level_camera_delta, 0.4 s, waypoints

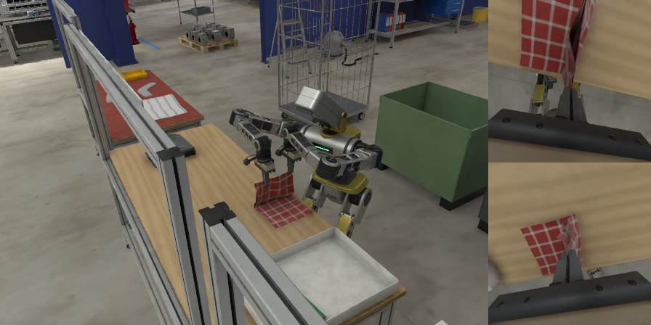R 43 1014 1523, 4 100 3, -48 -1 88, 3. L 169 1011 1606, -1 100 1, -49 -1 87, 2. Base. Camera 1977, -3 51 86, 100 6 0

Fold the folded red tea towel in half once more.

R510510482505500503497 L511513479505500503503 B500500500
